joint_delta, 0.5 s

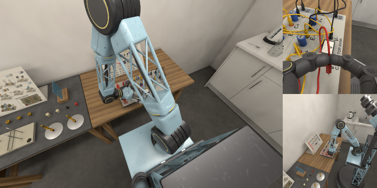R joints -14 34 18 138 -68 73 -100, 460 -25 100, 13 -86 -50, -98 -18 7, 0, tips 0 -12 159, 30 126 155, 0 7 161, -30 125 157. Torso joints 510. Base. Camera 4 173 789, 51 -24 -83, -43 -90 0

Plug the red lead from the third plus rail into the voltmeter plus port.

R484551460488452542550500t500509495m500486492r500503497 B500500500
